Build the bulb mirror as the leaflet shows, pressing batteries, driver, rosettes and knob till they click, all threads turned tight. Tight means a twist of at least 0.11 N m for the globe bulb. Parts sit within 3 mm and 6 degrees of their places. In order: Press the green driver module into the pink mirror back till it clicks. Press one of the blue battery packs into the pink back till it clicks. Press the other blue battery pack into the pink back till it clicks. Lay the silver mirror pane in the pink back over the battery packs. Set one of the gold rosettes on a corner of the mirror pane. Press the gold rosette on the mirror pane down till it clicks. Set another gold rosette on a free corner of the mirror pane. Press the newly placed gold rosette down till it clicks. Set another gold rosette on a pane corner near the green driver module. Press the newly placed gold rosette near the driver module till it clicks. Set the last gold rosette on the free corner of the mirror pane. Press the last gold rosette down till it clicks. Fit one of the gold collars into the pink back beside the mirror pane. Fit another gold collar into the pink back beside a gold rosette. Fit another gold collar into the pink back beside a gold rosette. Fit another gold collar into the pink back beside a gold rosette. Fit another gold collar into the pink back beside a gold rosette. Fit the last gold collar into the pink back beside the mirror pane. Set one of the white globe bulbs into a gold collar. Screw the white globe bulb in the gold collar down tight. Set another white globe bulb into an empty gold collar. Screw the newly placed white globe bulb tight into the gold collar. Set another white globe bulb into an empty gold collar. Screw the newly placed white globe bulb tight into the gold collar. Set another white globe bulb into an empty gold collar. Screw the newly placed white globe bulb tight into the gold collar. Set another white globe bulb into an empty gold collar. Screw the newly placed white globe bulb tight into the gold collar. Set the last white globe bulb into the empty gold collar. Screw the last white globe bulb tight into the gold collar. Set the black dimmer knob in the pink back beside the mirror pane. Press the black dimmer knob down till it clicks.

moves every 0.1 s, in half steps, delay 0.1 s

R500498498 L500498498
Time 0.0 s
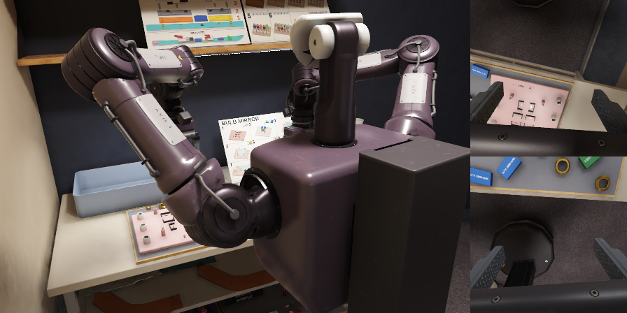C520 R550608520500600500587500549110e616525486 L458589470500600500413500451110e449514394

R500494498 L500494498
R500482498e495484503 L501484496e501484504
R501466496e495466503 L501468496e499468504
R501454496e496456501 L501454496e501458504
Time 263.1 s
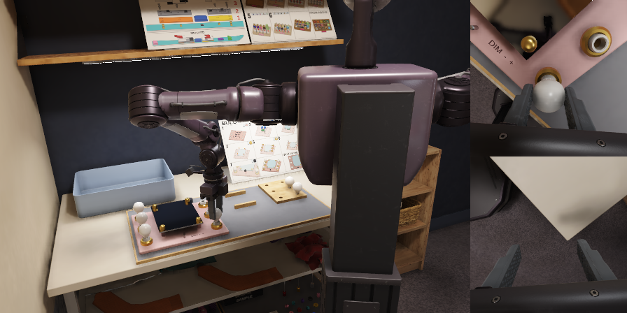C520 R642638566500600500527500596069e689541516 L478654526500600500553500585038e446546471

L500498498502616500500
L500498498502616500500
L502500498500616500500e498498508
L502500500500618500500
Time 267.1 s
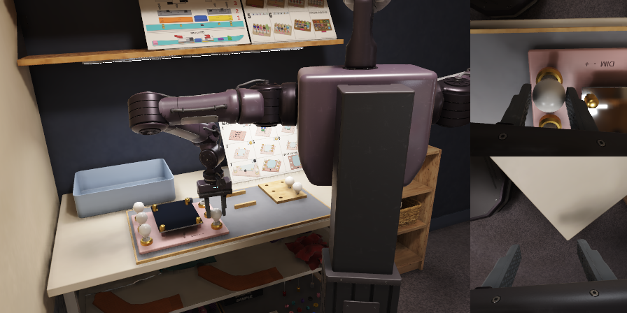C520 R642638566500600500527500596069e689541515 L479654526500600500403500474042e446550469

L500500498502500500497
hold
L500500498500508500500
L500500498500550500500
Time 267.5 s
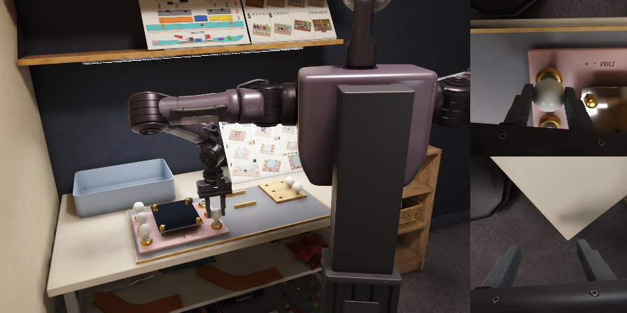C520 R642638566500600500527500596069e689541515 L478654526500600500403500474038e446550469

L500500498500594500500
L500500498500614500500e498496508
L500500498500618500500
L500502498500618500500
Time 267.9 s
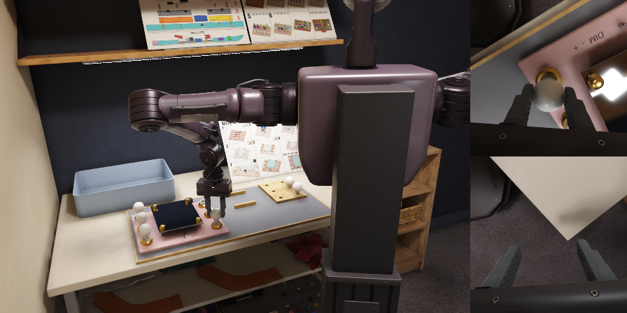C520 R642638566500600500527500596069e689541515 L478654526500600500406500533038e446549470

L500502498502616500500e498496508
L500502498502616500500
L500502498500616502500e499500506
L500502498500616502500
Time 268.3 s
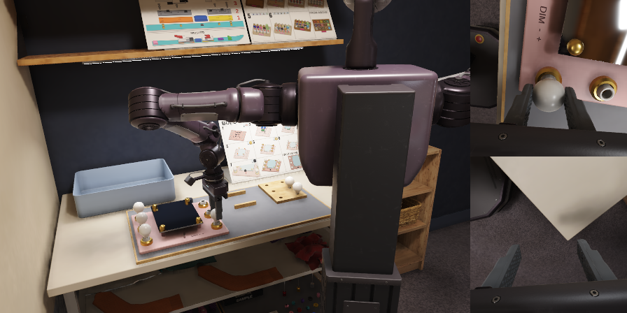C520 R642638566500600500527500596069e689541515 L479655526500600500467500594038e446547471

L500502498500618500500
L500502500500618500500
L500502500500616500500e499498506
L500504500500616500500
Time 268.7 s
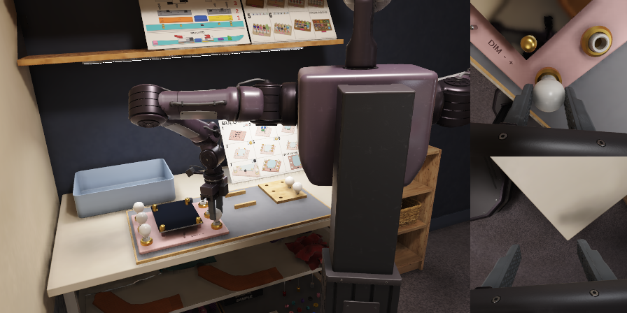C520 R642638566500600500527500596069e689541516 L479655526500600500553500585038e445546472

L500504500500618500500
L500504500500618500500e499498506
L500504500500616500500
L502504500500616500500
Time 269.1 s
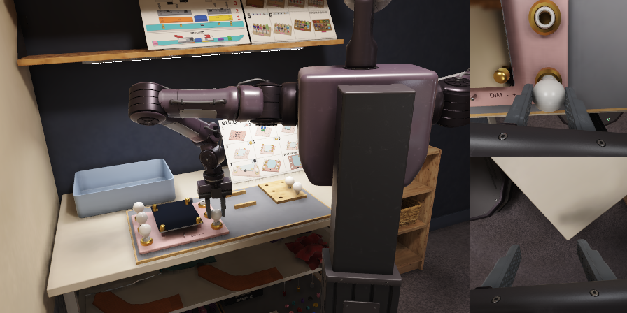C520 R642638566500600500527500596069e689541516 L478655525500600500599500512038e445545473

L502504500500618498500
L500504498500618498500e500500502
L500502498502618500508
L500502498502620500508
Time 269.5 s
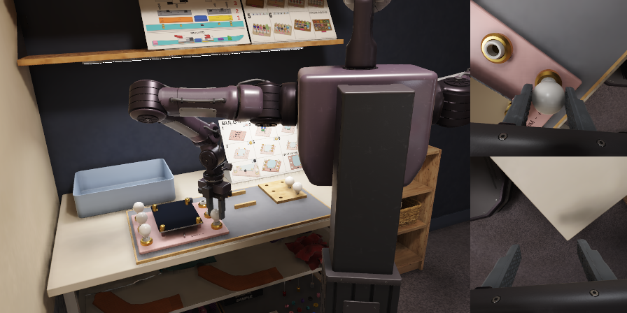C520 R642638566500600500527500596069e689541515 L479655526500600500572500431038e445544474

L498502498500612500500
L500500498500570500500
L500500500500526500500
hold
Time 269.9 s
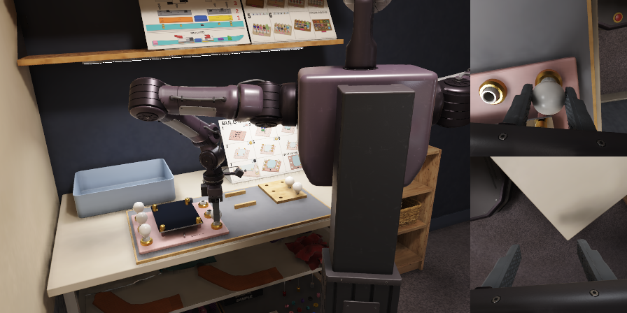C520 R642638566500600500527500596069e689541515 L479656526500600500508500400039e445543475

hold
hold
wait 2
L500500500502502500510
L500500500502502500508
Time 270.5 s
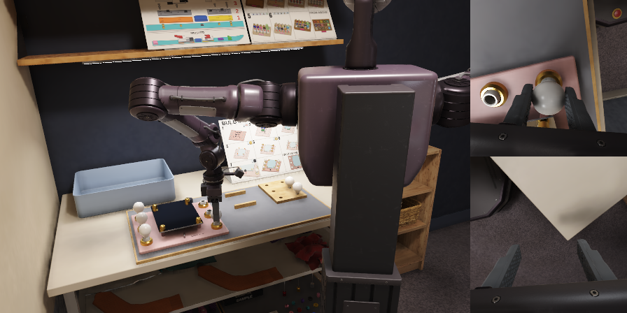C520 R642638566500600500527500596069e689541515 L479656526500600500505500400038e445543475

hold
hold
L500500498
hold
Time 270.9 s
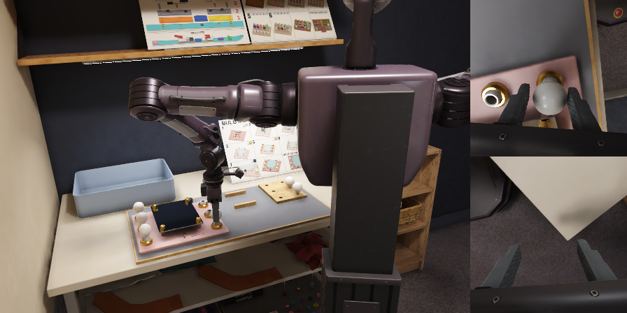C520 R642638566500600500527500596069e689541515 L478656526500600500504500400046e445543475

L501486496
L501466496e502498480
L504436499500496500500e505498468
L509406504500492500500e507498469
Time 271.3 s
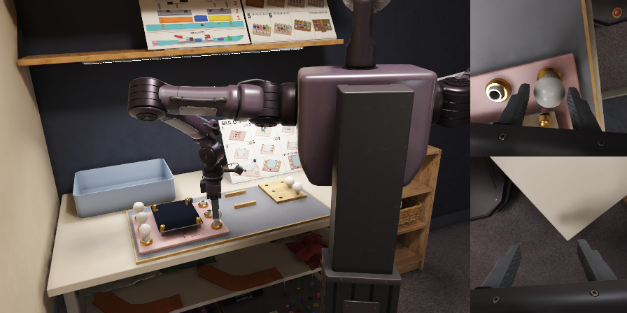C520 R642638566500600500527500596069e689541515 L478651526500600500504500400046e446542472

L529416519500472502500
L559460539498440500500
L579496558498420500500
L587508568500412500500
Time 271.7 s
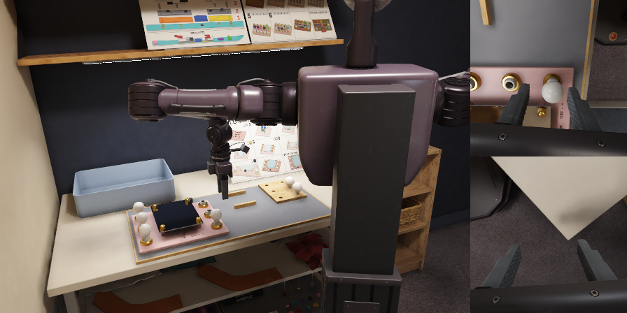C520 R642638565500600500527500596069e689541516 L487637532500600500536500407046e445544474

L590512565500410500500
L591512563500408500500
L593512563502406500500
L597514564500404500500e558532629
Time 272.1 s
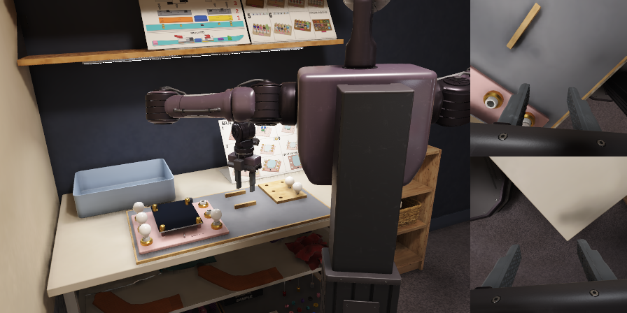C520 R642638566500600500527500596069e689541516 L507640548500600500587500450046e448554504

L600514569500400500500e572500630
L599512573502400500500e586476623
L597512570502400500500e591462608
L596514568500400500500e598474593
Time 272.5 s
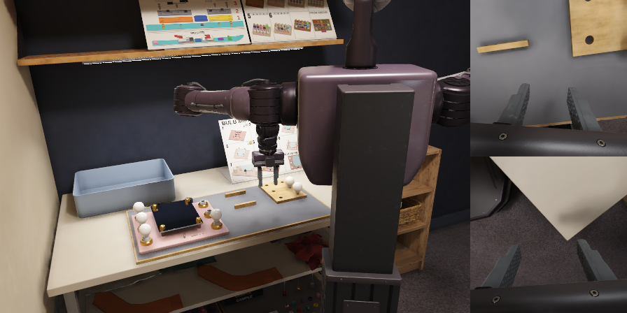C520 R642638566500600500527500596069e689541515 L529644564500600500597500523046e462555532

L595512570500402500500e603488580
L594512568502404498500e602498565
L589512562502410498500e596514549
L568508545502430498500e578518535
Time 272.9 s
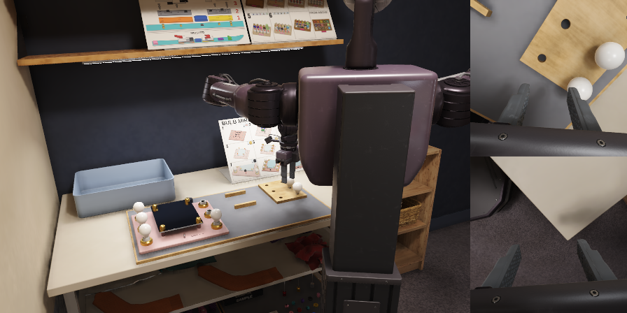C520 R643638566500600500527500596069e689541515 L549647580500600500556500583046e484551549

L541506527500456500500
L520502512500478500500
hold
hold
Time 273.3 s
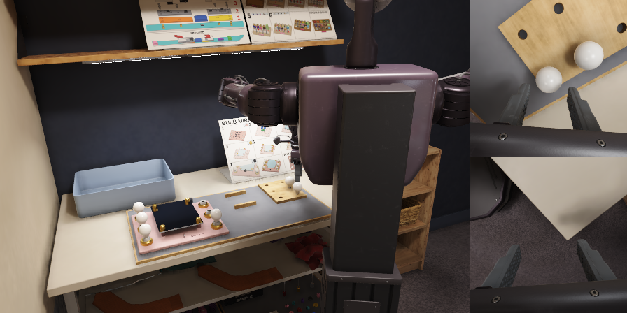C520 R643639566500600500527500596069e689541515 L558648585499600499529501596046e496554554

hold
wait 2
L498498500
L496498499
hold
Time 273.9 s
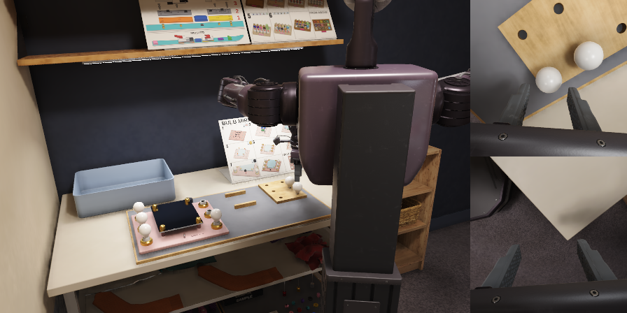C520 R643638566500600500527500596069e689541515 L558648585500600500530500595046e496554554

hold
hold
L498520498
L498542498
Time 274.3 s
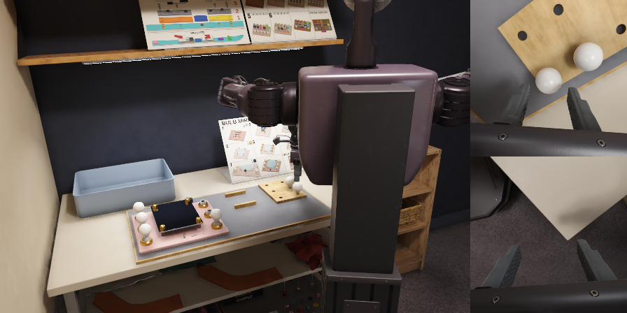C520 R643638566500600500527500596069e689541515 L557649586500600500530500595046e496554554

L498550498
L498544500
L498528498
L498510498502500498497
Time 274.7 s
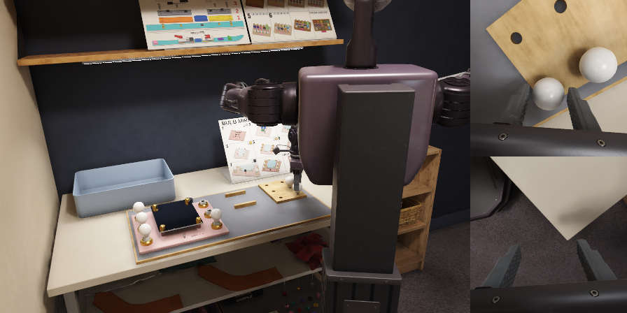C520 R643638566500600500527500596069e689541515 L557659586499600499530501596046e498559554

hold
hold
L498498498500500500496
hold
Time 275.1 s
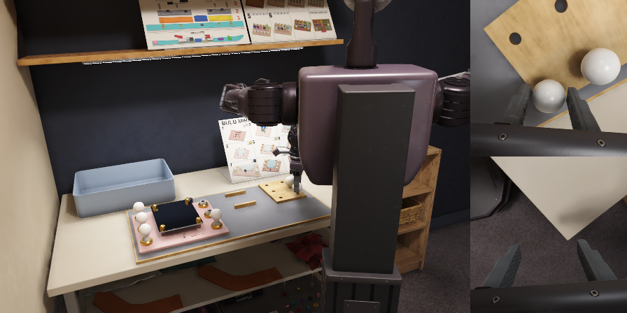C520 R642638566500600500527500596069e689541515 L557660586500600501530500595042e497560554

L500498498500500500497
hold
L498500498500500500497
hold
hold
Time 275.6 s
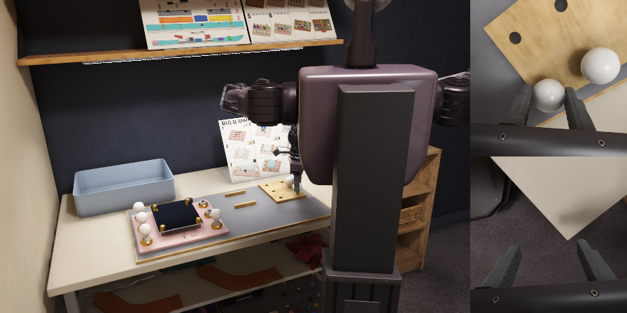C520 R643638566500600500527500596069e689541515 L557660586500600500530500595038e498560554

L498496498
L498480498
L494460499500496500500
L473444494500478500500
L448438487500456500500e452458485
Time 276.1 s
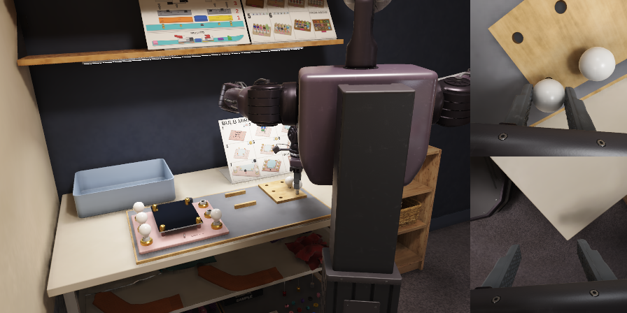C520 R643639566500600500527500596069e689541515 L557655586500600500529500596038e496558554

L418458480500432500500e432464473
L396484477500416500500e419490460
L389498476500410500500e415506449
L391498476500408498500e419506441
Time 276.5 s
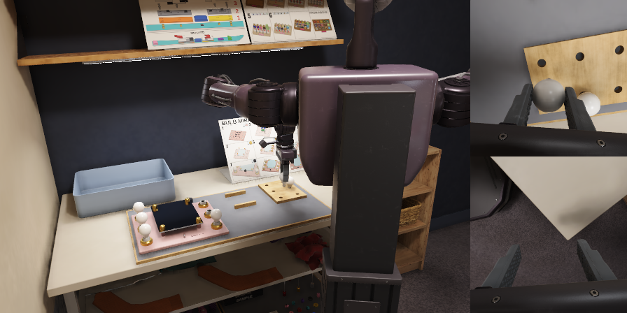C520 R643639565500600500527500596069e689541515 L540647582500600500481499598038e481552547

L391498474498406498500
L391498474500408500500
L391498474500408502500
L391496476500408500500
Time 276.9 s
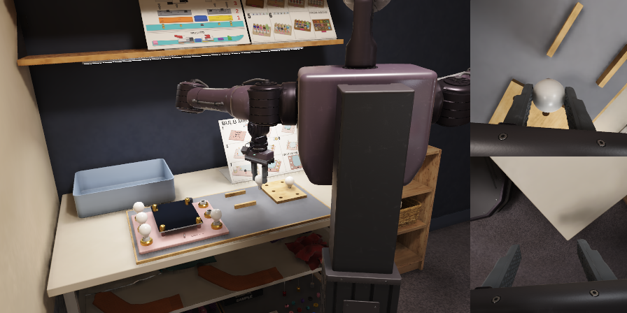C520 R642638566500600500527500596069e689541515 L516647577500600501421500562038e462553532

L391496476500408500500
L391498474500408500500
L393498477500408500500
L393498477500410500500
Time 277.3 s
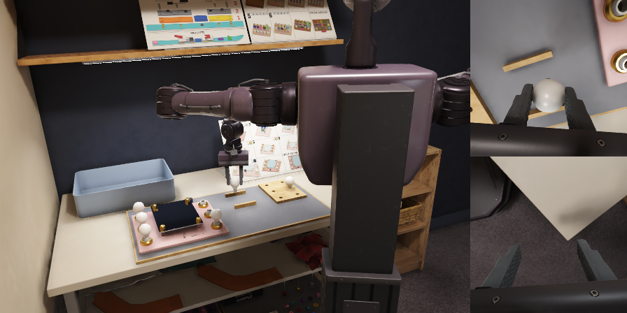C520 R642638566500600500527500596069e689541515 L491646572500600501400500495038e451553514

L398496478500412500500
L407496478500420500500
L432496483500442502500
L459496489500464502500
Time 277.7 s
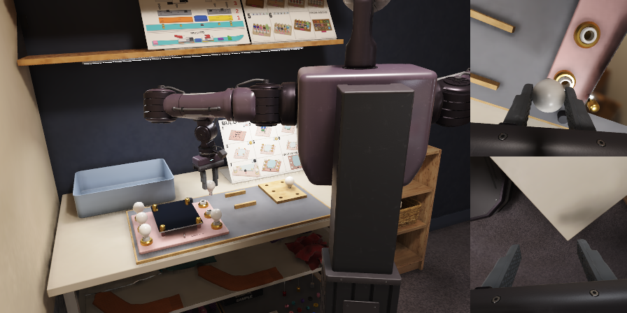C520 R642638566500600500527500596069e689541515 L468646567500600500425500434038e447552500

L483498494500482500500
hold
hold
L502498498
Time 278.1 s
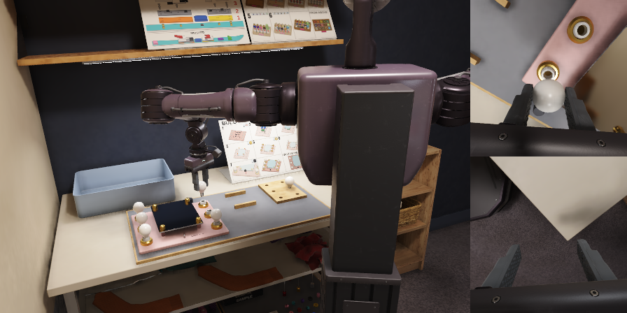C520 R642638566500600500527500596069e689541515 L463646565500600500438500422038e446552498

hold
hold
L504496499
hold
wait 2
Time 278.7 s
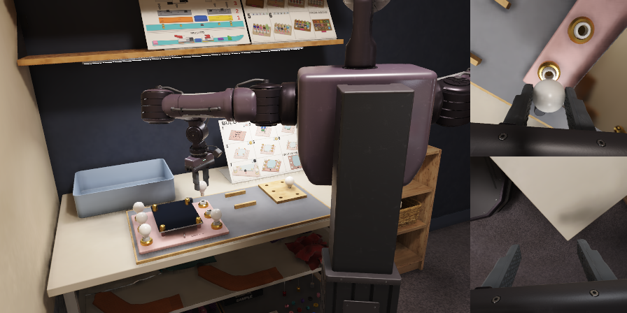C520 R642638566500600500527500596069e689541515 L463646566500600500437500422038e446552498

L503514497
L503526495
L501526496
L500520498
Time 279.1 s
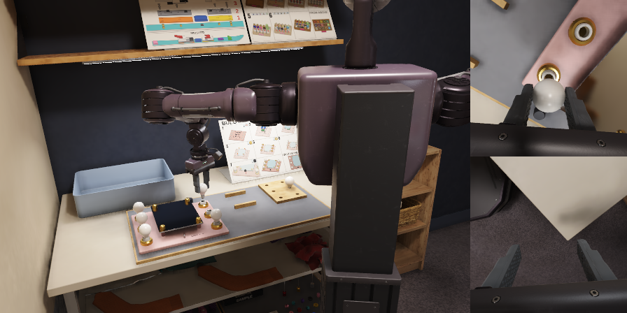C520 R642638566500600500527500596069e689541515 L463649565500600500437500422038e446552499

L501516496
L502512498500508500500
L502506498500550500500
L503502497500594500500
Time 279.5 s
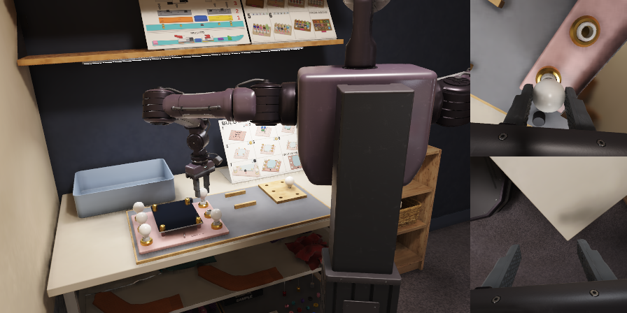C520 R642638566500600500527500596069e689541515 L463653565500600500435500424038e446553500

L503502497500614500500
L500502498500618500500
L501502496500618500500
L501502496500618500500
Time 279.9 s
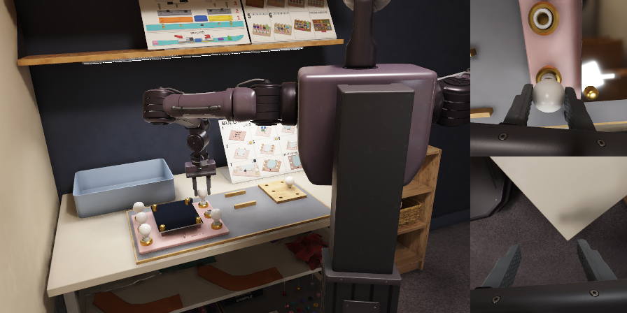C520 R642638566500600500527500596069e689541515 L463653565500600500400500492038e446553500

L500502498500618500500
L500502498500620500500
L500502498500618500500
L500502498500618500500
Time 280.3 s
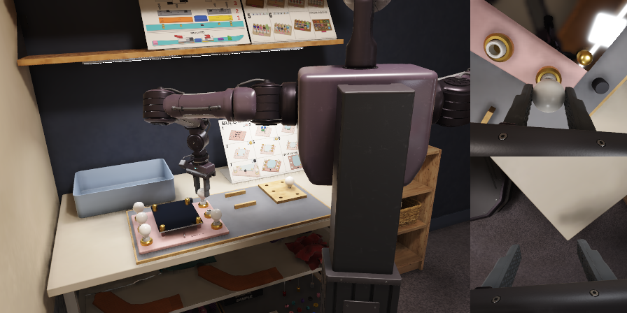C520 R642638566500600500527500596069e689541515 L463653565500600500431500573038e446553500

L500502498502618500500
L500502498502618500500
L500502498500618502500
L500502498500620502500
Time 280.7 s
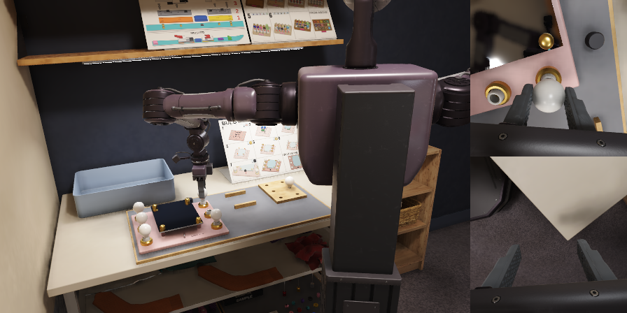C520 R642638566500600500527500596069e689541515 L463653565500600500513500599038e446553500

L500502498500620500500
L500502498500618500500
L500502498500618500500
L500502498500618500500
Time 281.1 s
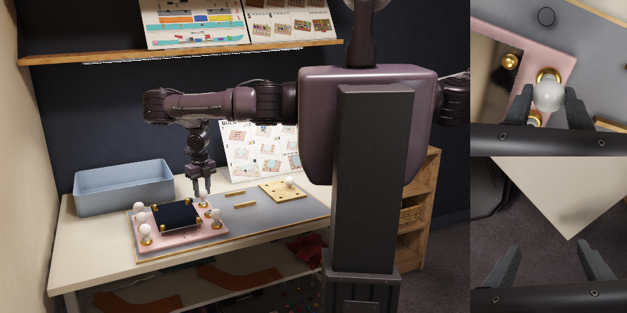C520 R642638566500600500527500596069e689541515 L463653565500600500586500551038e447553500

L500502498500618500500
L500502498500618500500
L502502498500618500500
L502502498500618500500
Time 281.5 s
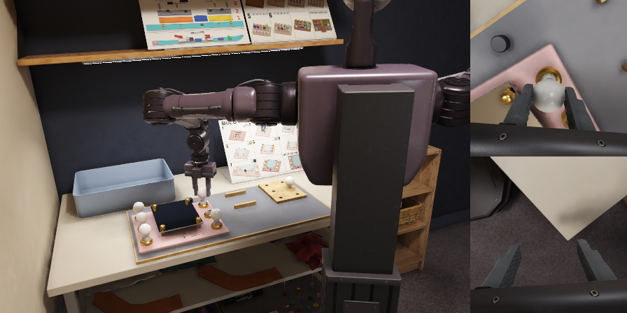C520 R642638566500600500527500596069e689541515 L463653565500600500594500465038e446553500

L502500498500618500500
L502498498500610500500
L502498498500570500500
hold
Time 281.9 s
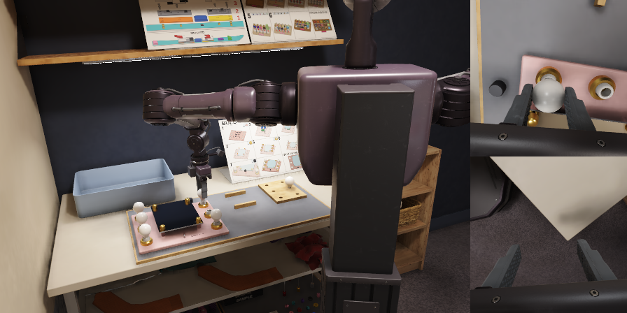C520 R642638566500600500527500596069e689541515 L463653565500600500533500406038e446553500

L502498498500504500500
hold
hold
L502498498500500500508
hold
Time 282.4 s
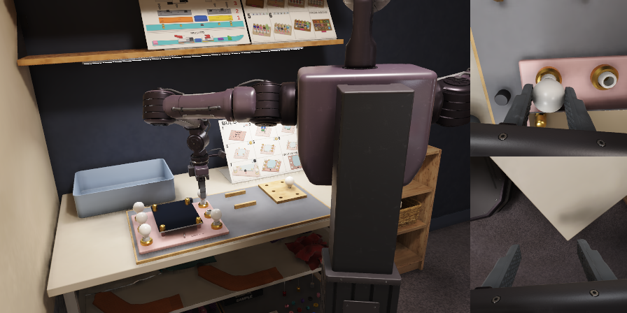C520 R642638566500600500527500596069e689541515 L463653565500600500523500403038e446553500

hold
hold
L500498498500492500500
L501498496500450500500
